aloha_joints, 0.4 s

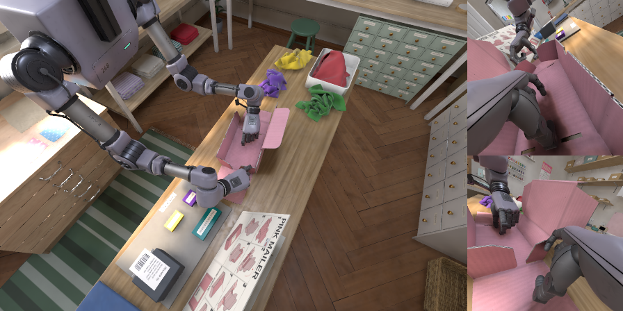R joints 19 2 80 54 -70 -44, 565 -109 844, 1 46 -89, 70 63 34, 33, tips 15 13 111, 24 79 112, 5 44 75, -11 40 66, -27 38 59. L joints 21 -4 77 41 -87 -76, 523 97 807, 4 -16 -99, -18 97 -16, 34, tips 15 -12 110, 24 -79 113, 5 -44 75, -11 -40 66, -27 -38 59. Torso joints 498. Base. Camera 680 -464 1669, -19 46 -87, 94 35 -2
[0.375, -0.078, 1.338, 0.712, -1.523, -1.332, 0.36, 0.015, -0.012, 0.110, 0.024, -0.079, 0.113, 0.005, -0.044, 0.075, -0.011, -0.040, 0.066, -0.027, -0.038, 0.059, 0.331, 0.028, 1.403, 0.946, -1.222, -0.770, 0.34, 0.015, 0.013, 0.111, 0.024, 0.079, 0.112, 0.005, 0.044, 0.075, -0.011, 0.040, 0.066, -0.027, 0.038, 0.059, 0.498, 0.000, 0.000, 0.000]

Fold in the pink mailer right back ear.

[0.362, -0.069, 1.324, 0.738, -1.507, -1.349, 0.44, 0.014, -0.004, 0.110, 0.024, -0.080, 0.113, 0.005, -0.044, 0.075, -0.011, -0.040, 0.066, -0.027, -0.038, 0.059, 0.507, -0.046, 1.106, 0.973, -1.306, -0.986, 0.34, 0.015, 0.014, 0.111, 0.024, 0.079, 0.112, 0.005, 0.044, 0.075, -0.011, 0.040, 0.066, -0.027, 0.038, 0.060, 0.497, 0.000, 0.000, 0.000]
